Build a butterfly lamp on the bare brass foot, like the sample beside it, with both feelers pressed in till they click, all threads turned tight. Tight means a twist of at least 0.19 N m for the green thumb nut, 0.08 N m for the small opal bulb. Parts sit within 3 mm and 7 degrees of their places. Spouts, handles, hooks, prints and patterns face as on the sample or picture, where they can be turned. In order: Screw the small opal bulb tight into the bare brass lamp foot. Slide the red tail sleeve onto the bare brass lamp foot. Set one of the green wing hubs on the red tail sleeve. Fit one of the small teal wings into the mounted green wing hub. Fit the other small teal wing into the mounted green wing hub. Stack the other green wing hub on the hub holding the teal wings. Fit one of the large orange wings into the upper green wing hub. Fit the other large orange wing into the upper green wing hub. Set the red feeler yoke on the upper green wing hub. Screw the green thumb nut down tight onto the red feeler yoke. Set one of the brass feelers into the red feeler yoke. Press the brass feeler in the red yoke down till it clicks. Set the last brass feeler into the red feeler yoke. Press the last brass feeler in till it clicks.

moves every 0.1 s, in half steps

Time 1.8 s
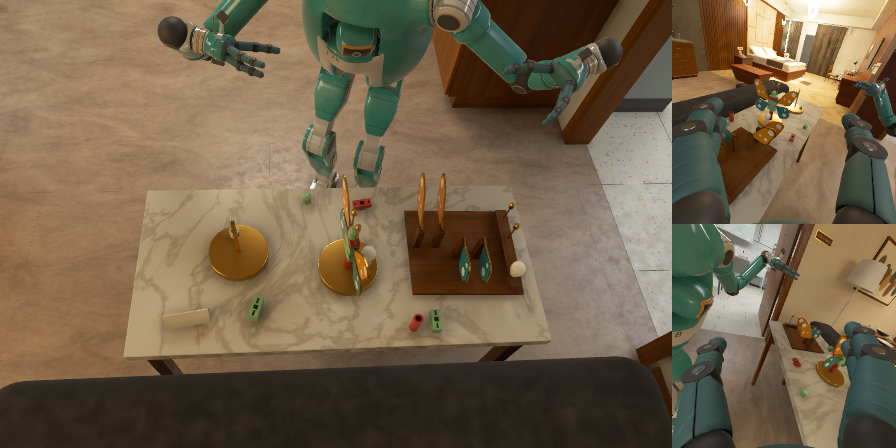C559 R472723498597509476482459410126t500425646i512574647m488574647e420772564 L620708464415508448447487584126t500575645i512426647m488426647e653764536

hold
R500492500e494488504 L501492503
R501472503497500501500e488464510 L501474503497500501500e497484492
R500452504e487442517 L500456504e494470489
R501444503497500501500e492432516 L500446504497500501500e495458490
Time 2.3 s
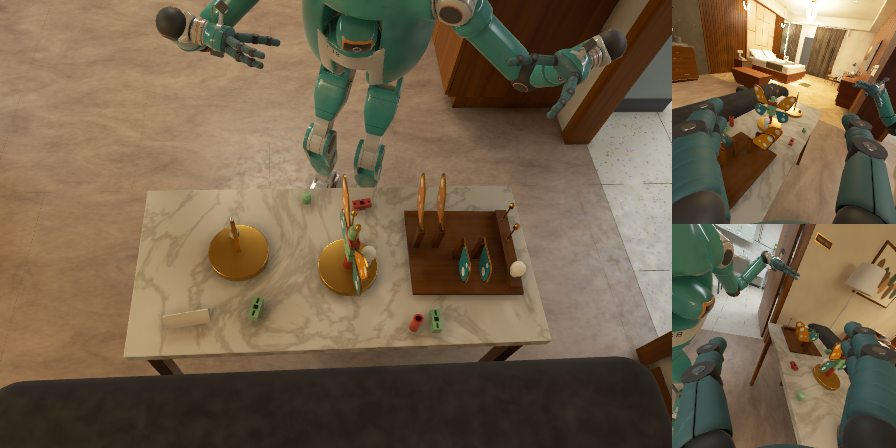C559 R472716499597509476482458411126t500425646i512574647m488574647e417765565 L621701465415506448447488584126t500575645i512426647m488426647e652760535

R501442503e494430515 L501444503e500452494
R500452500e501438515 L502452501e501454498
R498466499e508446518 L501464498e500458504
R499482497503500499500e516456521 L498480495503500499500e496466509
R498502493505500498500e514474518 L497500492505500498500e498480510
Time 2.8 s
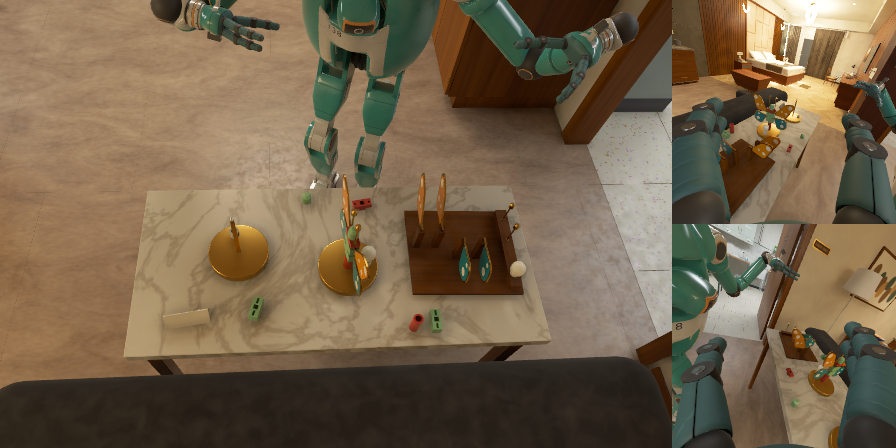C559 R472705499597509477482458411126t500425646i512574647m488574647e418748569 L620690465415506448448488584126t500575645i512426647m488426647e652749534

R498512493e507494509 L498510493
hold
hold
hold
L499496502
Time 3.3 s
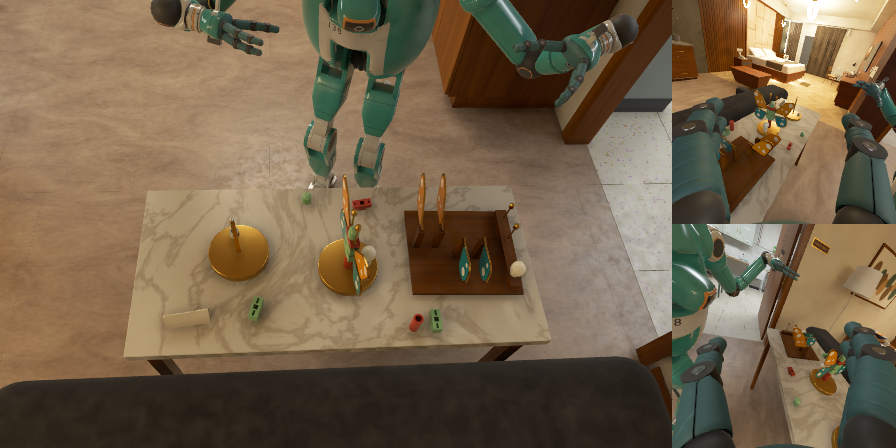C559 R472707498597509477482459410126t500425646i512574647m488574647e419748570 L620692464415508448447487584126t500575645i512426647m488426647e652748535

B504498502
B513493507
B523488512
B532483516
B541479521
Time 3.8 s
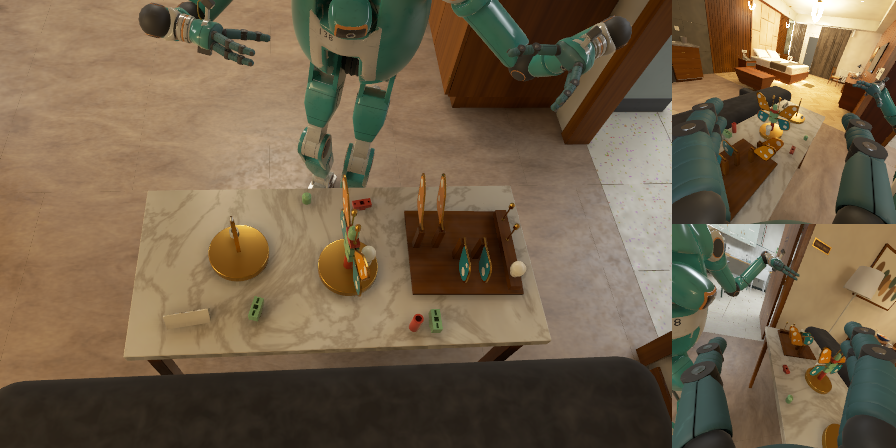C559 R466707487598509480486459410126t500425646i512574647m488574647e412748560 L616692459417507445444487582126t500575645i512426647m488426647e646748532

B548475525
B554473527
B557471529
B559470531
B560469531
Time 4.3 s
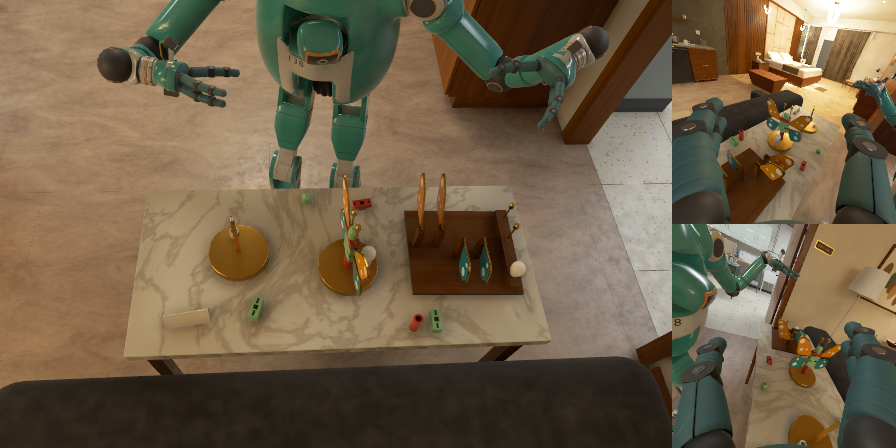C559 R452707456599509491496459409126t500425646i512574647m488574647e392748524 L604692445424507436436487575126t500575645i512426647m488426647e627748521

B559470530
R500500500 B556472529
B552474527
B545477523
B538480519
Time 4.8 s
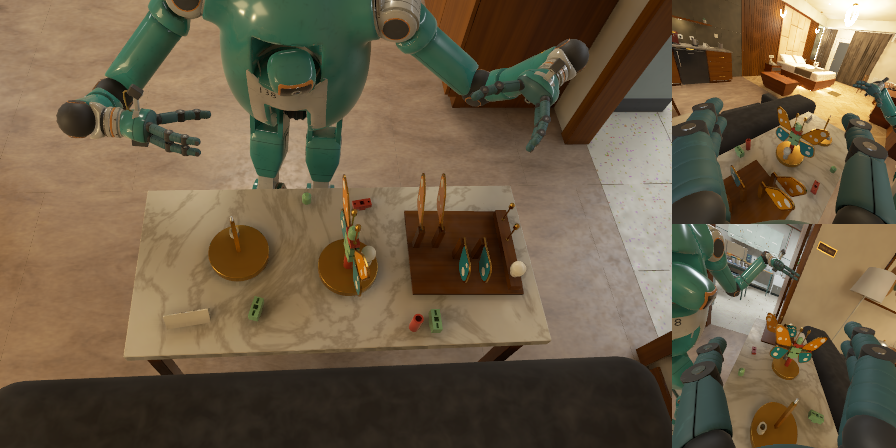C559 R442707426600509501505460409126t500425646i512574647m488574647e375748486 L595692429430508429428487568126t500575645i512426647m488426647e609748507

B529485515
B520489511
B510495505
hold
hold
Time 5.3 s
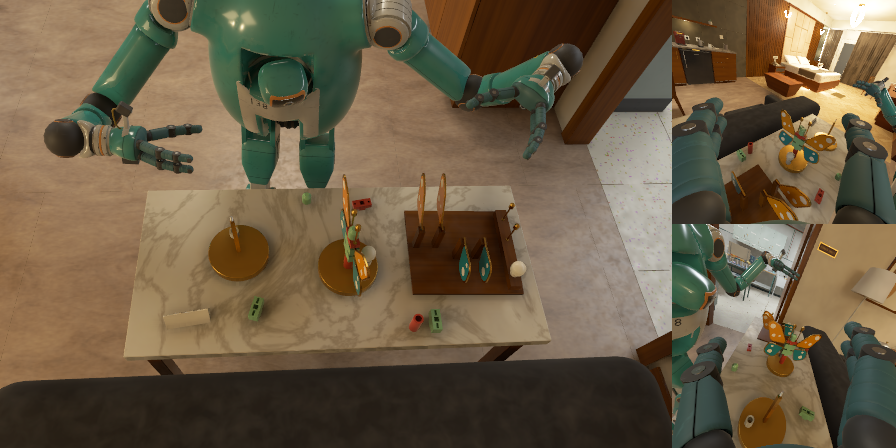C559 R440707418600509504507459409126t500425646i512574647m488574647e371748474 L593692426432508427427487567126t500575645i512426647m488426647e604748503

hold
hold
hold
hold
hold
hold
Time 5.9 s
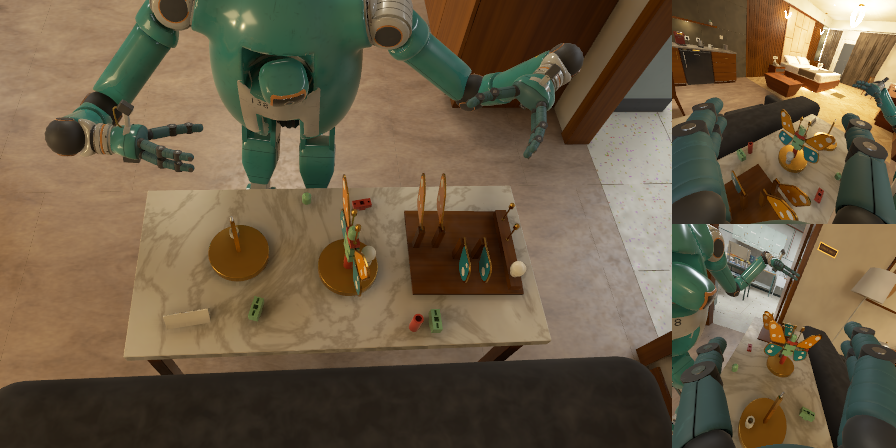C559 R441707419600509504507459409126t500425646i512574647m488574647e371748474 L593692426432507427427487567126t500575645i512426647m488426647e604748503

L497496497501502503500
L491488495500504511500
L485478490499508519500e501498492
L480466486502514529500e504494489
L476456480503518537500e506490483
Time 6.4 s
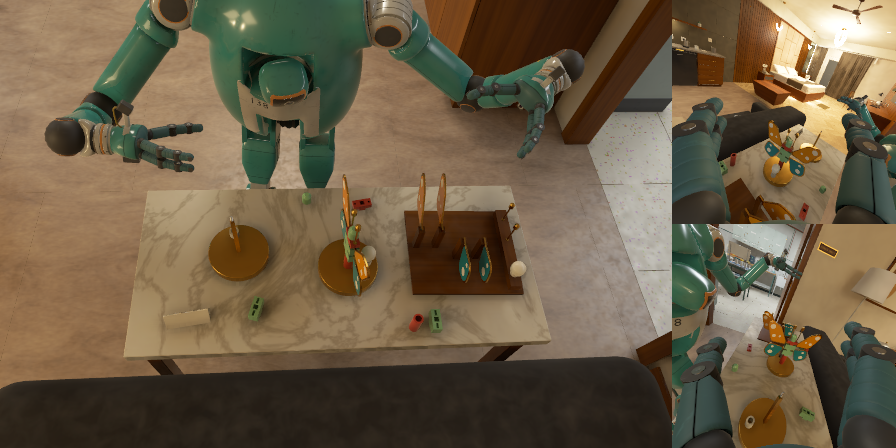C559 R441707419600509504507459409126t500425646i512574647m488574647e371748474 L589686424426497433436474572126t500575645i512426647m488426647e605747501

L474444477505522549500e504492478
L476436474509528559500e506490474
L482428468517532567500e507486471
L492426460523536573500e507486466
L503426454529538580500e505484465
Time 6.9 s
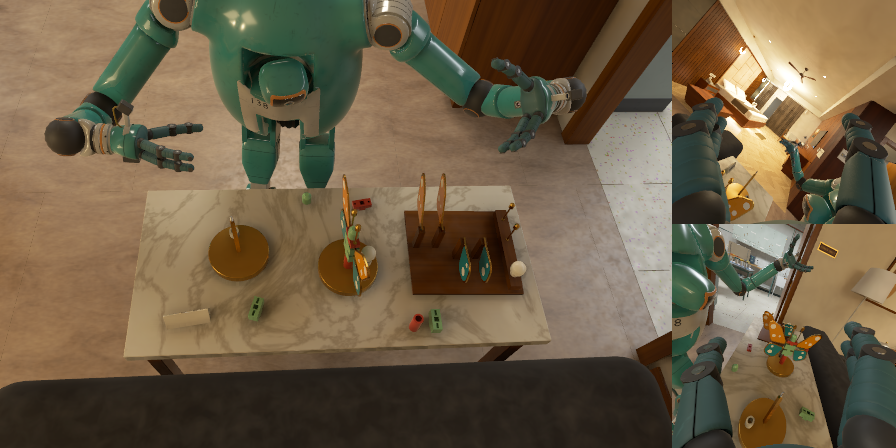C559 R441707419600509504507459409126t500425646i512574647m488574647e371748474 L584668417422463449478441577126t500575645i512426647m488426647e607743493

L517432440537542587500e503484465
L529438425544544592500e504480463
L541458404552544593500e505480464
L549478388558546595500e505478464
L554502375563546597500e505476465
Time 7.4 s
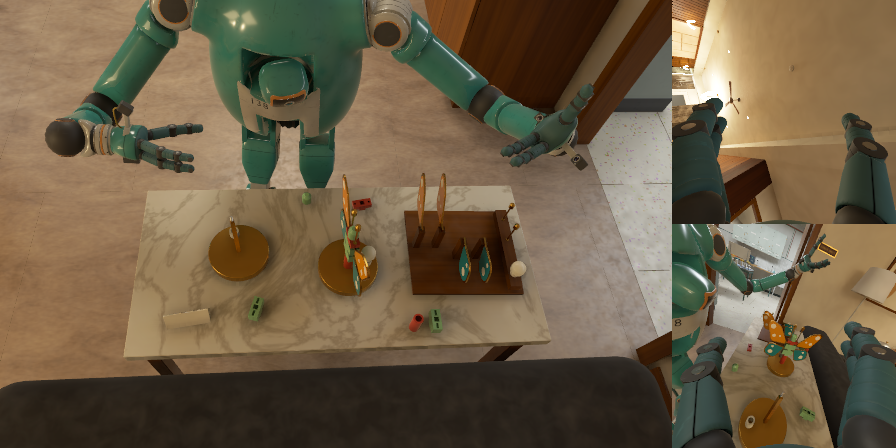C559 R441707419600509504507459409126t500425646i512574647m488574647e371748474 L595654391454427449570435529126t500575645i512426647m488426647e608738483

L552528359570544597500e503472465
L537558347576540593500e504468463
L520580347575534589500e504462461
L510598358575528583500e505460464
L506612378575520578500
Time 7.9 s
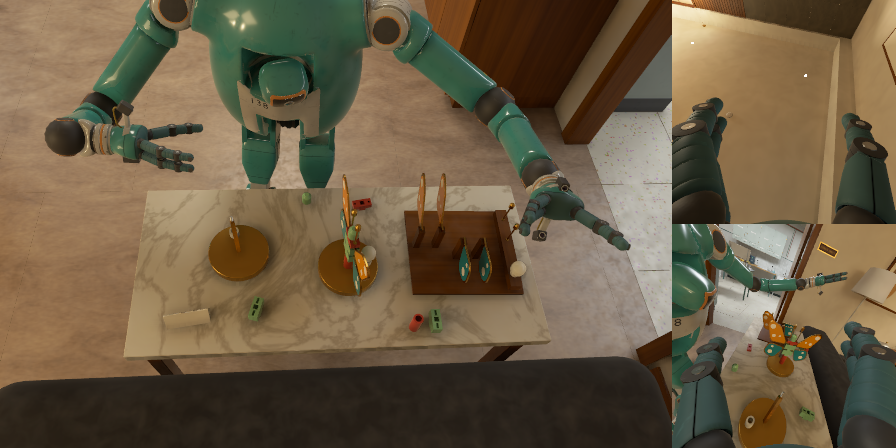C559 R441707418600509504507459409126t500425646i512574647m488574647e371748474 L602674350485452414597510478126t500575645i512426647m488426647e609728472

L506624400573510573500
L509626422567504566500
L513624443563498560500
L516616463558492555500
L516606480552488548500e501470485
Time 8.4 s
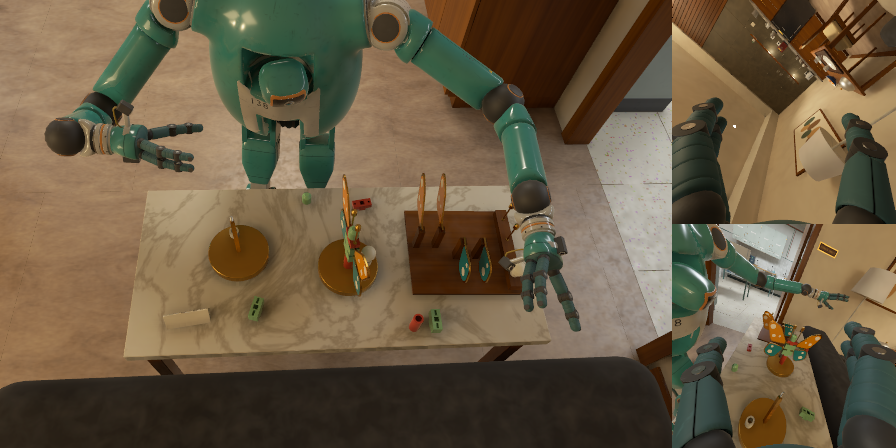C559 R441707419600509504507459409126t500425646i512574647m488574647e371748474 L606708333500504400573569503126t500575645i512426647m488426647e609719466

L516592493543486540500e502474490
L515574501535486531500e503476493
L513560505529488524500e501482492
L510542506521490519500e500486494
L507522505513494511500e501490496
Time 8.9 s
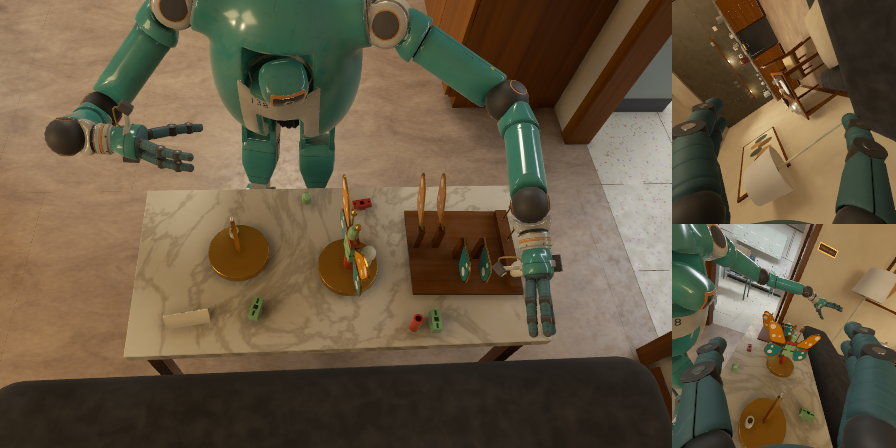C559 R441707419600509504507459409126t500425646i512574647m488574647e371747474 L610725334506530405553580529126t500575645i512426647m488426647e610714464

L502512501e501496498
hold
L500496500
hold
Lt500498500i500502500m500502500
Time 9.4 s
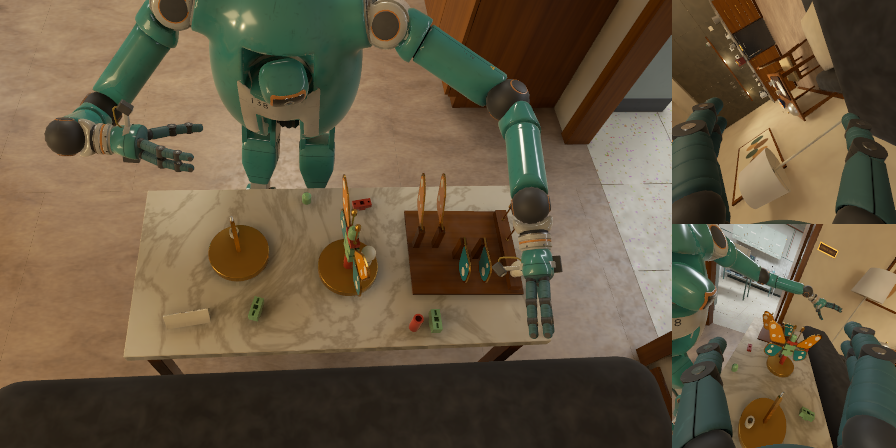C559 R441707419600509504507459409126t500425646i512574647m488574647e371748474 L610726334506533406551580531126t500575645i512426647m488426647e610713464

R496508494500498506500 L503502508504494500500t500490500i500510500m500510500
R489516485496494516500 L509504521513488501500t500488500i500512500m500512500
R483524478493488525500 L515506534518480503500t500489500i500511500m500511500
R477528476492486531500 L521508540522476504500t500492500i500511500m500511500
R475532475491486535500 L524512543524474505500t500494500i500511500m500511500
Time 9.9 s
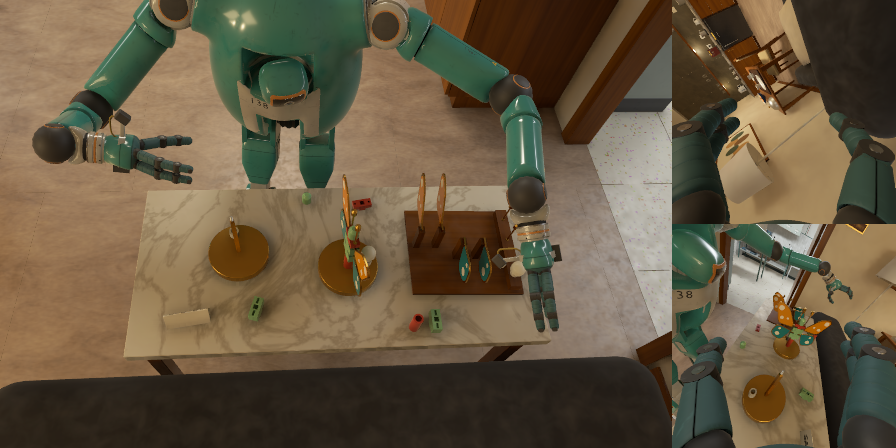C559 R436713414595529511523458412126t500425646i512574647m488574647e368741468 L614728342520546414544575550099t500560646i512443647m488443647e611712466

R475534475489486534500 L523512545525472507500t500495500i500511500m500511500
R475534475487486534500 L521514545524472509500t500494500i500511500m500511500
R477534476486486535500e484442475 L520514544522474509500t500493500i500511500m500511500
R479534477486486535500e473430481 L518518541524474509500t500492500i500511500m500511500
R478534479485486533500e478436485 L518520541524474511500t500491500i500511500m500511500
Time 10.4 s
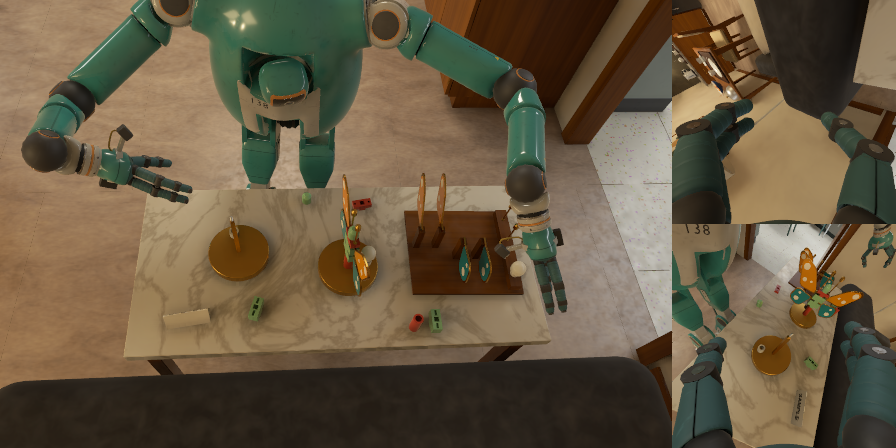C559 R429723408579559518548460422126t500425646i512574647m488574647e365726461 L620733354535566433522564574073t500550646i512460647m488460647e612708466

R478536479485486533500e486446486 L518522543523472513500t500491500i500505500m500505500
R480534479483486532500e491450486 L518520541520472514500t500491500i500505500m500505500
R477536481482486531500e495460490 L517524541520474514500t500492500
R477536482482486531500e494462493 L514526542520474514500t500500499
R474532484482486531500e493464495 L512524541520474516500t500488498i500511498m500511498
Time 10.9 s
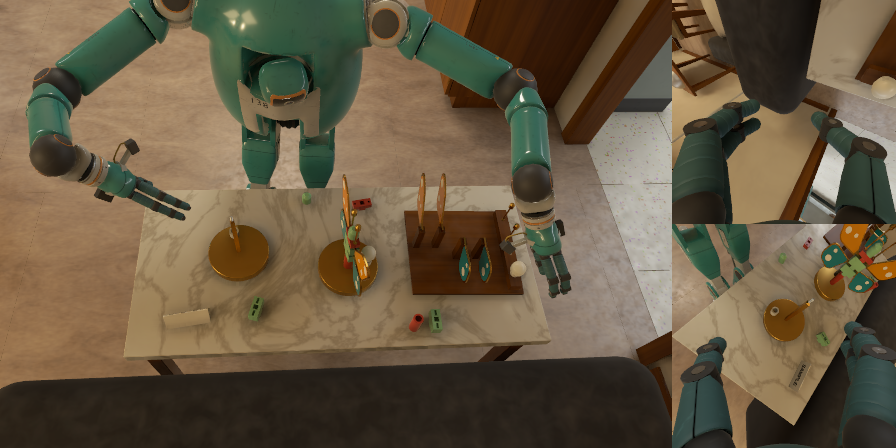C559 R423732403558579517567465434126t500425646i512574647m488574647e362713457 L624738365539580454498551586057t500540646i512466647m488466647e612706464

R472534483480486531500e495476496 L511530538519472518500t500495500i500501500m500501500
R472530485478486530500 L509530538518472520500t500497500i500498500m500498500
R471530487478486528500 L509530538516474519500
R469528486478486528500 L506530539516474519500
R469530486478486528500 L505532538516474521500
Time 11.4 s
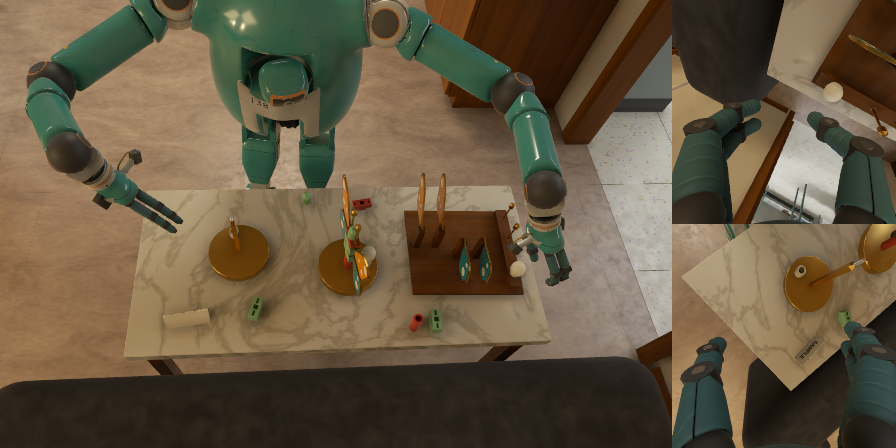C559 R413742399530595505584476452126t500425646i512574647m488574647e361709457 L627748377531593479465532588052t500535645i512466647m488466647e610707463

R469528486477486527500 L503534536513474522500
R468530488475486527500 L505536536511472521500
R468528490475486527500 L503536536511472521500
R466528489474486524500 L502536535510474523500
R466528487474486524500 L502538533508474523500
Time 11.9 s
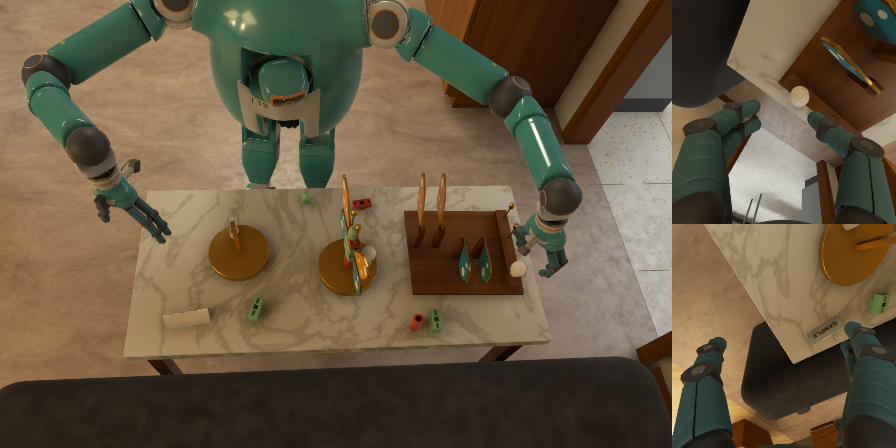C559 R405749395509599487594487467126t500425646i512574647m488574647e357709462 L627757386516598493442515580052t500535645i512466647m488466647e610711463

R466528489474486524500 L503540531508474523500
R468528490472486523500 L501544524507476522500
R468528490472486522500e481516533 L501548515504482517500
R469528490476488519500 L501540509503490510500
R470524489482492514500 L499528502
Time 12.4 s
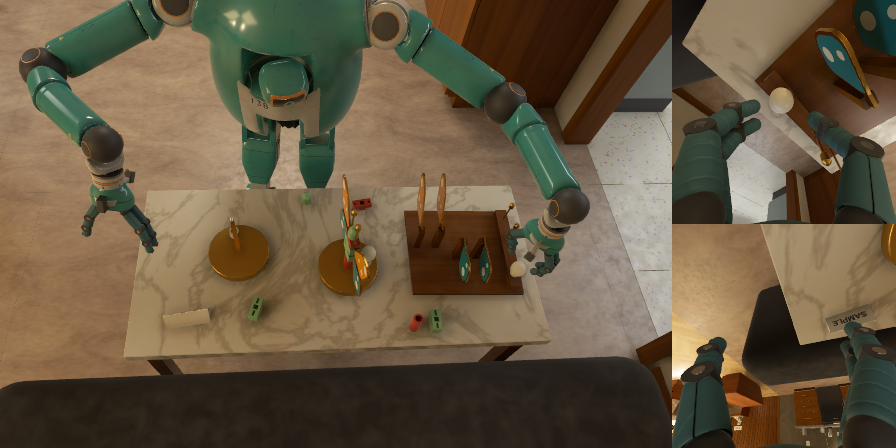C559 R395757391492592462598501482126t500425646i512574647m488574647e352711470 L628769392500600501426499568052t500535645i512466647m488466647e609716463

R479514492488496508500 L501512498
L500508500
hold
hold
hold
L501516496t500495500i500505500m500505500
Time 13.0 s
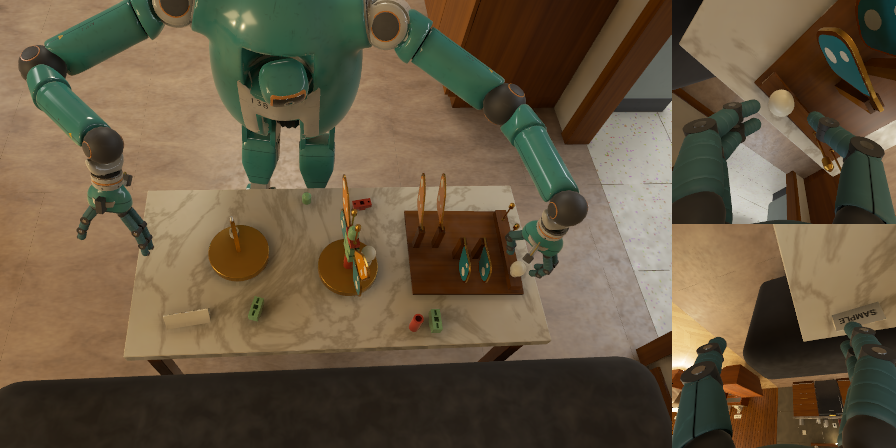C559 R393758391490591459599503483126t500425646i512574647m488574647e351712472 L627770391500600500427500568052t500535645i512466647m488466647e609716463

L501532492
L500538494t500495500i500505500m500505500
L499534497i500502500m500502500
L500524500t500494499i500505499m500505499
L500512500t500493500i500507500m500507500
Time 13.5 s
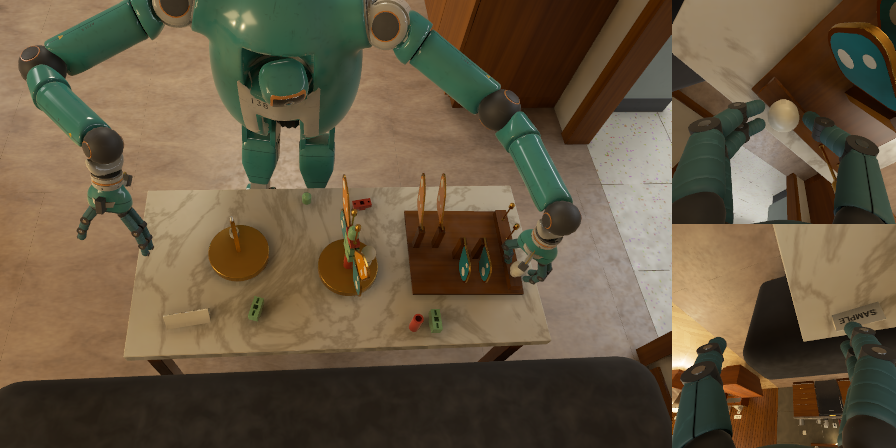C559 R394758391490591459599503483126t500425646i512574647m488574647e351712472 L628778390500600501427500568040t500529645i512472646m488472646e607720462

Lt500499500i500501500m500501500
L500502500t500495499i500504499m500504499
Lt500496500i500505500m500505500
L500500500i500504500m500504500
Lt500502501i500504501m500500501
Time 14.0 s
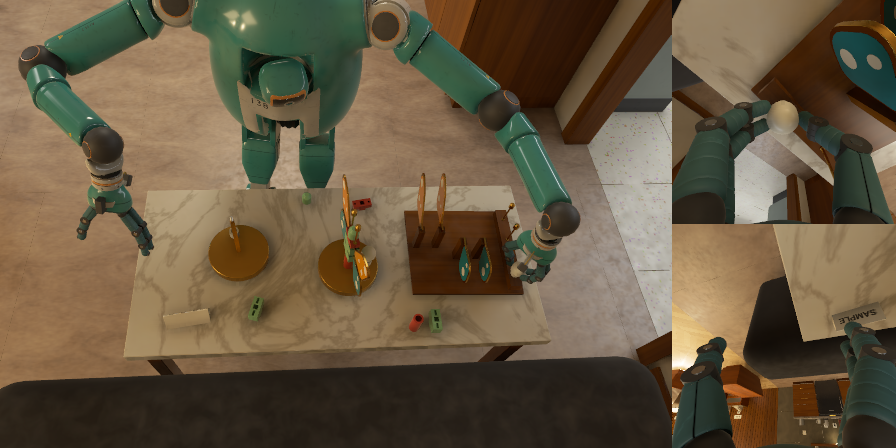C559 R393758391490591459599503483126t500425646i512574647m488574647e351712472 L628779390500600500427500568028t500523645i512478646m488478646e607720462

L500496500t500498499i500501499m500501499
L500490500t500493498i500504499m500504499
L500482500t500490497i500504498m500506498
L500466500t500493498m500504499
L498450499t500493498i500506499m500506499
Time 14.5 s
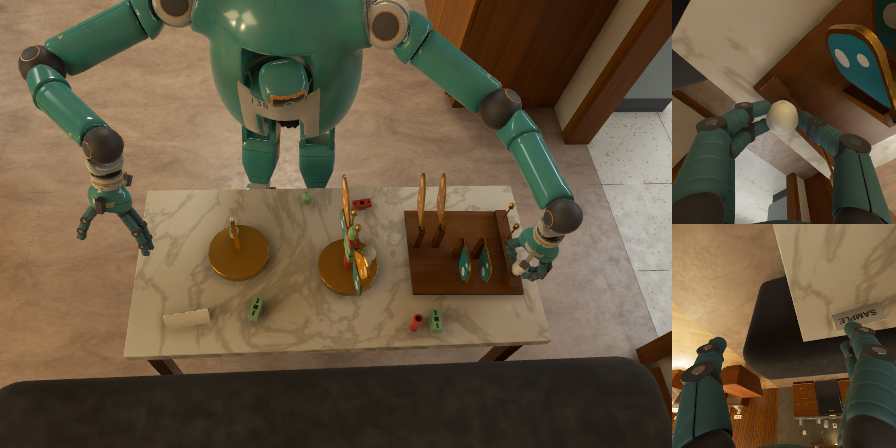C559 R394758391490591459599503483126t500425646i512574647m488574647e351712472 L628775390500600500427500568026t500522645i512478646m488478646e607718462

L490436505500504500500
L475428514500508500500
L453428527500512500500t500492498i500506498e525472535
L433432534500516500500i500507498m500507498e527470542
R500500500 L422438541500516500500t500491497e528456543
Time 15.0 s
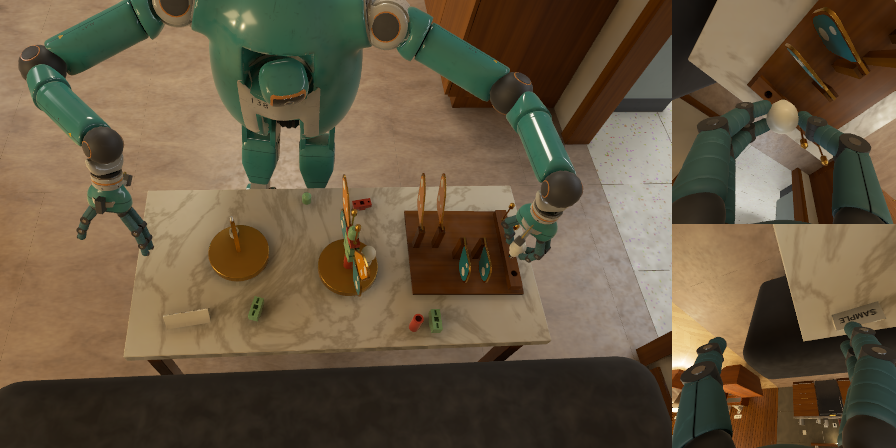C559 R394758391490591459599503483126t500425646i512574647m488574647e351711472 L618756395501600500433501574026t500522645i512479647m488479646e613711469

L414444544502516501500t500490497i500508498m500508498e527442542
L410450545502516501500t500489497e519448533
L409452542501516503500e512450524
L407458541501518503500i500509497e508454518
L405458541501518503500e503466508
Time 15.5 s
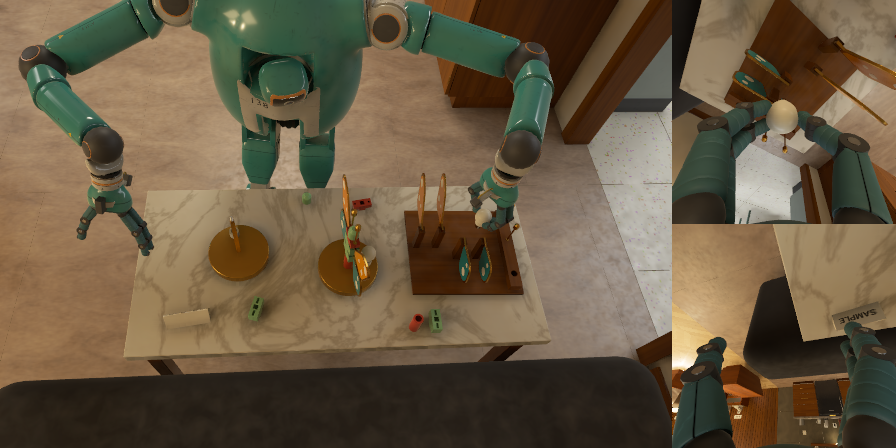C559 R394758391490591459599503483126t500425646i512574647m488574647e351711472 L597744406501600500443501583025t500521645i512479647m488479647e618697477

L403464540501518503500e499472497
L402466537499518502500e496474488
L401470535499518502500e492478477
L398476536501518503500e489488468
L399470534499518502500e482490457
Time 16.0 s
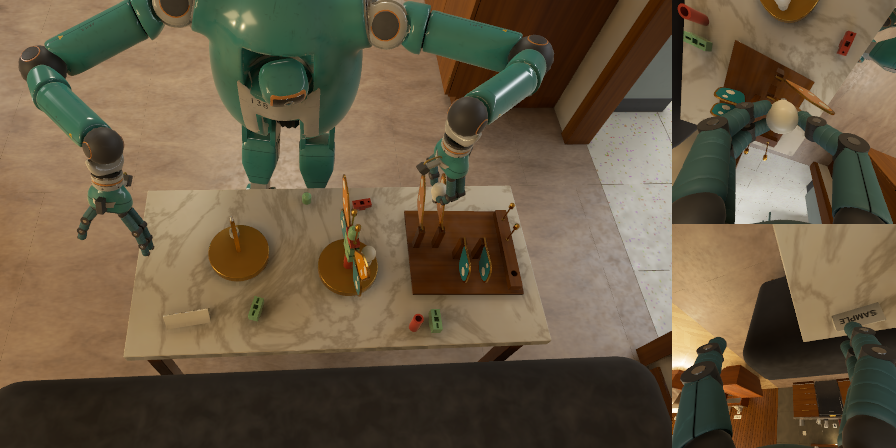C559 R394758391490591459599503483126t500425646i512574647m488574647e351712472 L568734418501600499460501592025t500521645i512479646m488479647e616691473

L398478536502520501500e479488449
L398476538502520501500e472488440
L398476538501520503500e465484435
L398480538501520503500e456484430
L398482538501520503500e446484424
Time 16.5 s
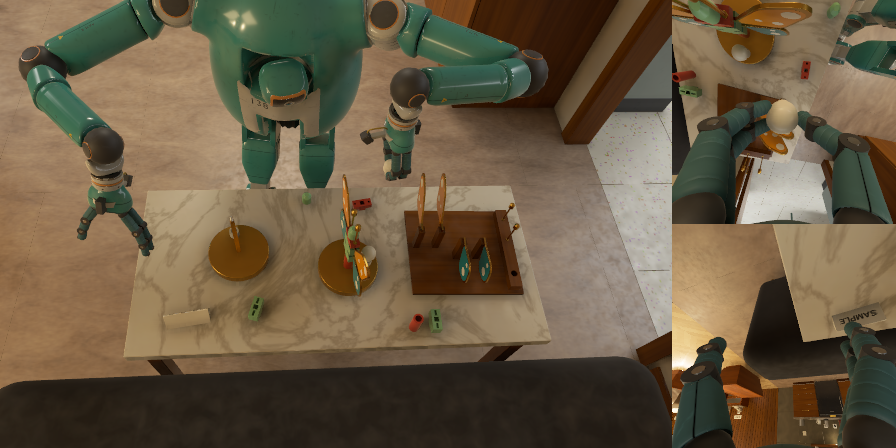C559 R394758391490591459599503483126t500425646i512574647m488574647e351712472 L541729429501600500477500597025t500521645i512479646m488479647e607688456

L396488535499522502500e435486419
L393502528502522501500e422492412
L392508519502522501500
L392518512501522503500e403502422
L393526504499522502500e403498435
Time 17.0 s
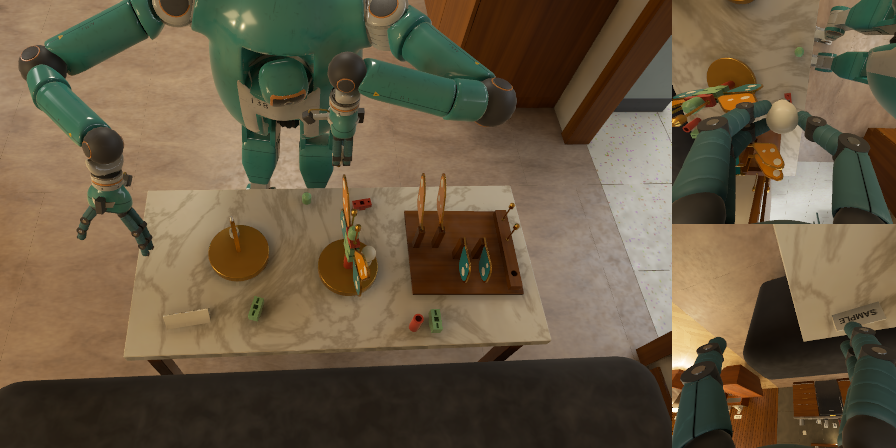C559 R393758391490591459598503483126t500425646i512574647m488574647e351712472 L515728435501600501496499600025t500521645i512479646m488479647e585686434

L396532497499522502500e400506442
L398538493499524502500e399522451
L399544489500524500500e400532459
L401542485499524502500
L401546485499524502500
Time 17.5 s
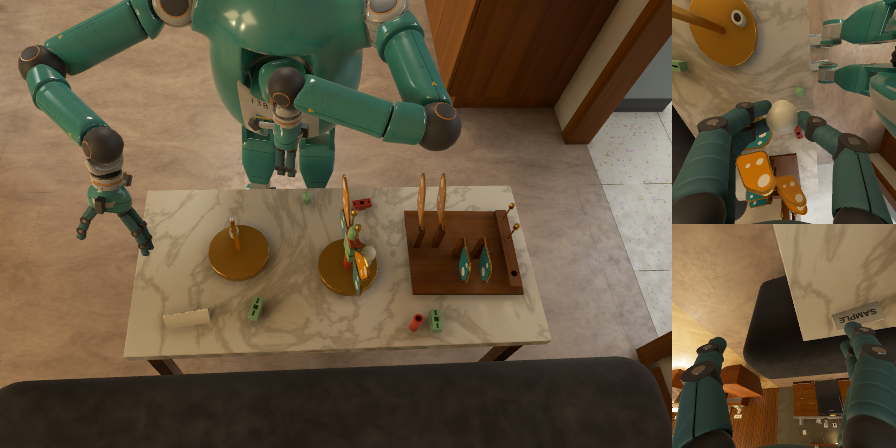C559 R393758391490591459599503483126t500425646i512574647m488574647e351711472 L485739433501600500520499598025t500521645i512479646m488479647e557691422

L404552482499524502500
L405552479499526502500
L406554477499526502500
L409556474499526502500
L420560467499526502500
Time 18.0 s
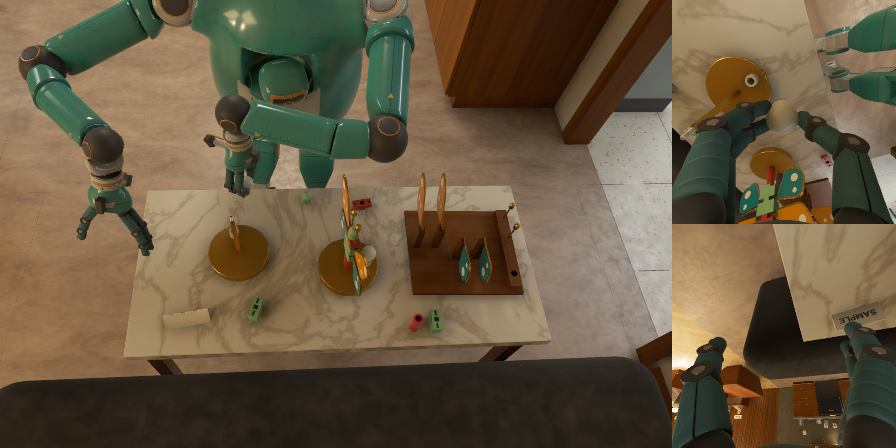C559 R394758391490591459599503483126t500425646i512574647m488574647e351712472 L462752429501600500540499592025t500521645i512479646m488479647e533699420

L436562460499524502500
L468560456499516502500
L496552455499510502500
L507536466
L507520481
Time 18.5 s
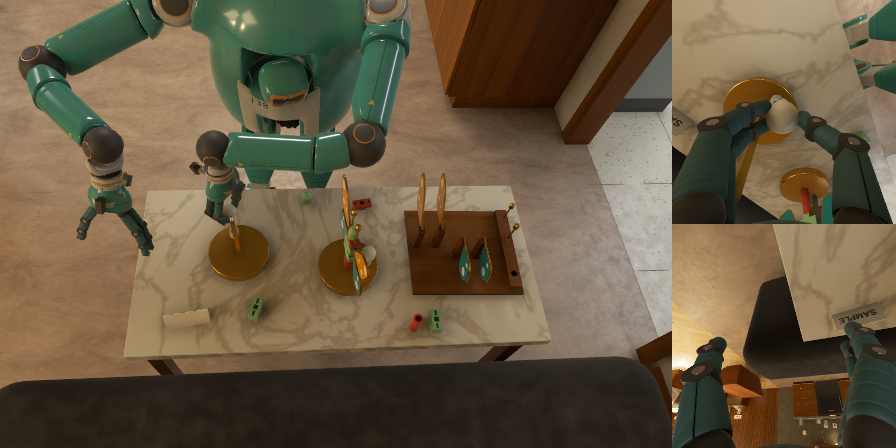C559 R394758391490591459599503483126t500425646i512574647m488574647e351712472 L451768418501600500554499584025t500521645i512479646m488479647e525706422

L504508491500500500500
hold
hold
L501500498
hold
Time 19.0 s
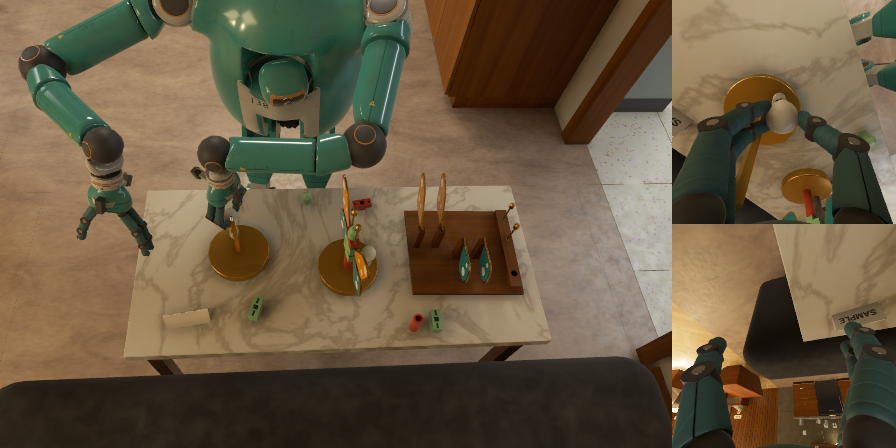C559 R394758391490591459599503483126t500425646i512574647m488574647e351712472 L452769417501600500554499584025t500521645i512479646m488479647e526706422

L500500500
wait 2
L501506496
L503510493499500497500
L504512491
L504510491499500497500
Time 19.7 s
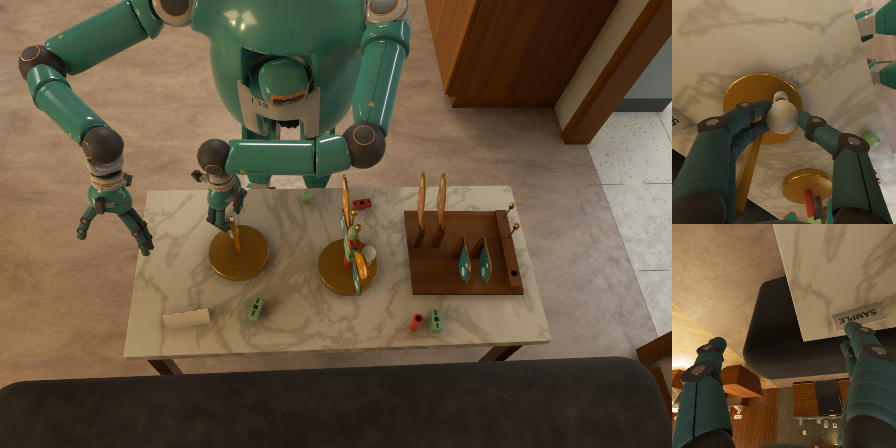C559 R394758391490591459599503483126t500425646i512574647m488574647e351712472 L452771415502600500554499584025t500521645i512479646m488479647e525707422

L504514495
L501518498
L500520500
L500516500
L500510500
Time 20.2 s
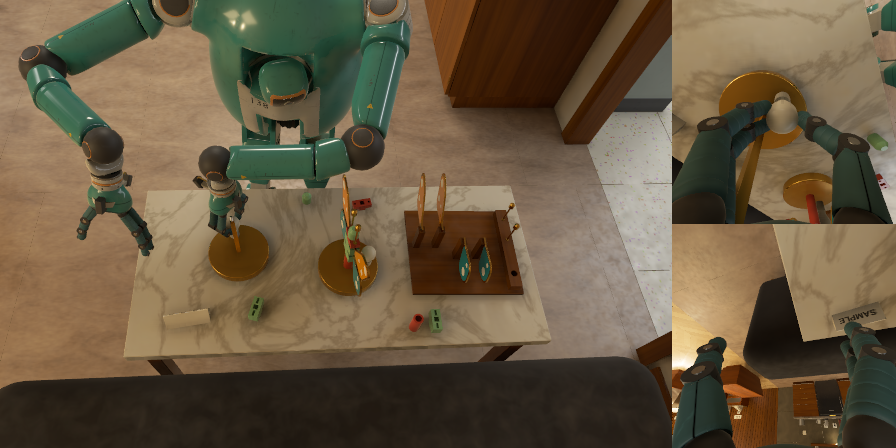C559 R394758391490591459599503483126t500425646i512574647m488574647e351712472 L453775415502600500554499584025t500521645i512479646m488479646e525709423

hold
hold
hold
L500504500500542500500e499490497
L502504501500582500500
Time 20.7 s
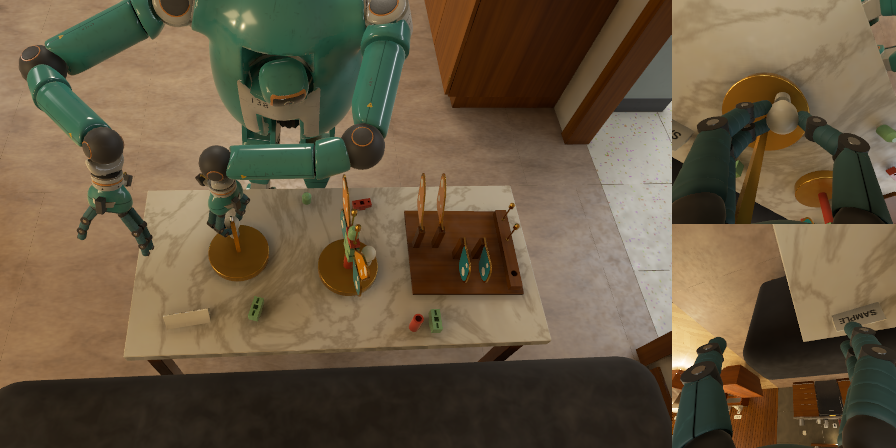C559 R394758391490591459599503483126t500425646i512574647m488574647e351712472 L453775415502600499570499572025t500521645i512479646m488479646e525708423

L502504501500598500500
L501504498500600500500
L501504498500600500500
L501504498500600500500
L501504498501602498500e501488496
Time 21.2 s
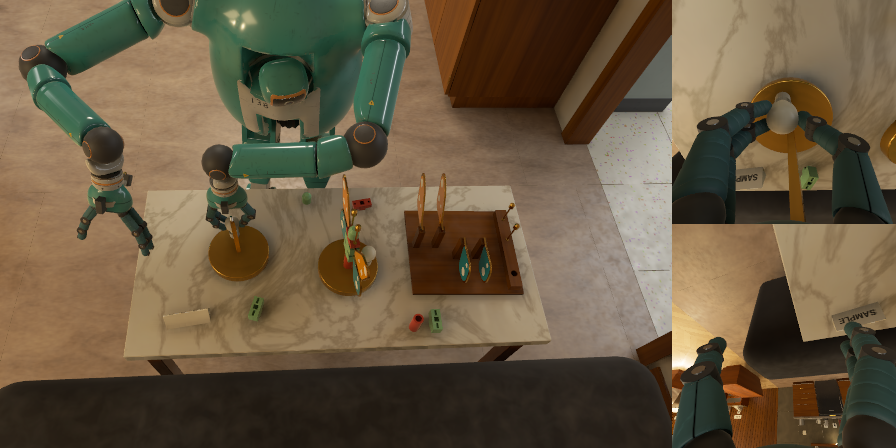C559 R394758391490591459599503483126t500425646i512574647m488574647e351712472 L453775414500600497599500489025t500521645i512479646m488479646e526706422

L500504500501594498500t500492497i500506498m500505499
L500502500503560499500t500497499i500502499m500502499
L500500500506516500500t500501500i500499500m500499500
L500500500504464500500t500502500i500498500m500498500
L500500500502424501500t500503500i500497500m500497500
